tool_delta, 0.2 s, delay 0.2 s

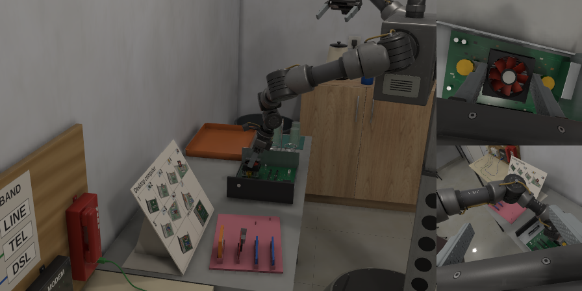R 427 226 1958, -59 50 -64, -73 1 68, 110. L 149 816 1979, -35 94 7, 21 0 98, 63. Base. Camera 893, 0 35 94, 100 -1 0

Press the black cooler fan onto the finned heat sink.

R500500500 L498500505500500500490 B500500500
